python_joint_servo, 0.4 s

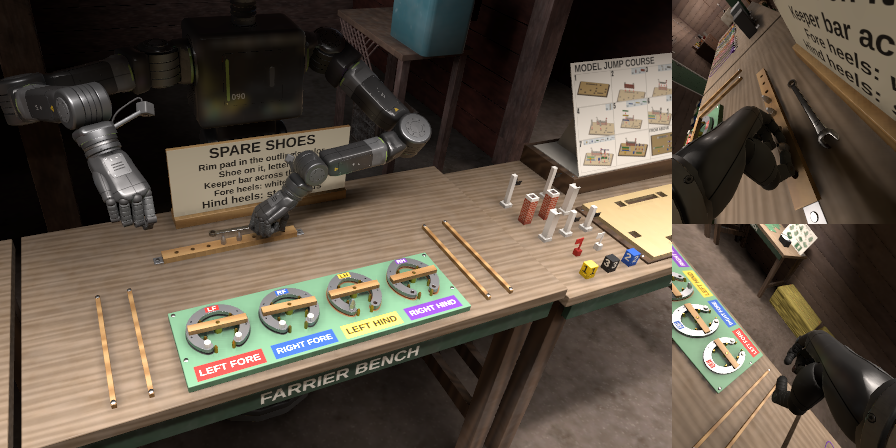R joints 90 66 -72 92 87 -71 6, 524 -357 301, 0 1 -100, 94 35 0, 10, tips 17 29 106, 17 65 108, 7 43 74, -10 40 66, -22 39 59. L joints 56 32 -91 117 59 -50 -5, 272 -27 15, 0 0 -100, 0 100 0, 3, tips 17 -33 107, 18 -59 108, 6 -43 74, -10 -40 66, -21 -39 59. Torso joints 380. Base. Camera 1396 -405 920, -72 37 -59, 40 91 7
right.servo_j([1.565, 1.149, -1.258, 1.599, 1.519, -1.232, 0.100])
right.gripper.move(0.010)
right.move_thumb(0.017, 0.029, 0.106)
right.move_index(0.017, 0.065, 0.108)
right.move_middle(0.007, 0.043, 0.074)
right.move_ring(-0.010, 0.040, 0.066)
right.move_little(-0.022, 0.039, 0.059)
left.servo_j([0.981, 0.554, -1.586, 2.037, 1.030, -0.865, -0.088])
left.gripper.move(0.003)
left.move_thumb(0.017, -0.033, 0.107)
left.move_index(0.018, -0.059, 0.108)
left.move_middle(0.006, -0.043, 0.074)
left.move_ring(-0.010, -0.040, 0.066)
left.move_little(-0.021, -0.039, 0.059)
torso.move(0.380)
base.move(0.000, 0.000, 0.000)

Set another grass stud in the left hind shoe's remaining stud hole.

right.move_ring(-0.010, 0.041, 0.066)
right.move_little(-0.021, 0.039, 0.059)
left.gripper.move(0.000)
left.move_thumb(0.018, -0.039, 0.103)
left.move_index(0.019, -0.053, 0.104)
left.move_middle(0.006, -0.043, 0.070)
left.move_ring(-0.010, -0.040, 0.062)
left.move_little(-0.020, -0.039, 0.056)
